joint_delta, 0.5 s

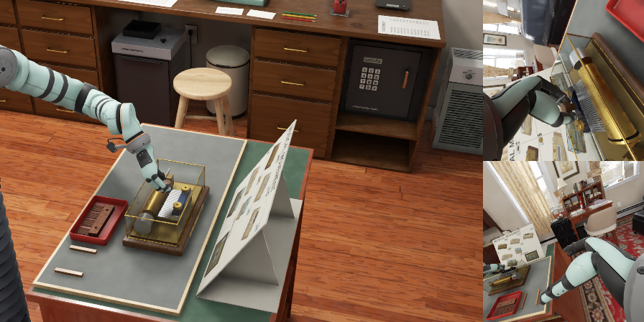R joints 18 71 -14 132 -109 38 -115, 411 -136 1079, -5 91 -41, 99 0 -10, 81, tips 13 -10 103, 18 89 104, 3 90 105. L joints 9 52 0 118 59 -82 -4, 469 413 926, 31 49 -81, -76 64 9, 17, tips 13 -22 104, 18 -51 105, 3 -51 106. Torso joints 276. Base. Camera 1328 -485 1894, -46 67 -58, 81 59 4

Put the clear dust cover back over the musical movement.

L500500500500501500500525t500511500i500482500m500485499 B500500500
